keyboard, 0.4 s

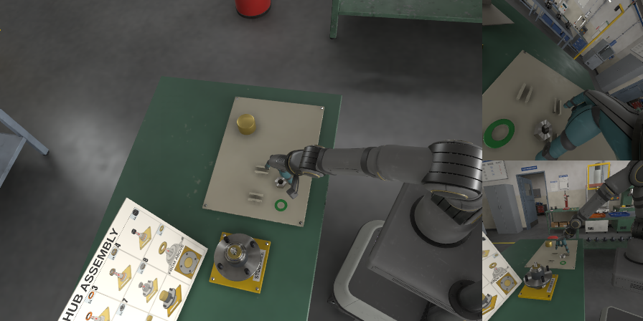R -32 1006 480, 0 100 0, -75 0 66, 59, tips 13 -10 104, 13 87 105, 5 37 62. Base. Camera 1059, -12 88 47, 99 14 0

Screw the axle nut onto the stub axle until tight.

> d1 f28 s1 x25 thumb 0 16 1 index 0 -15 0
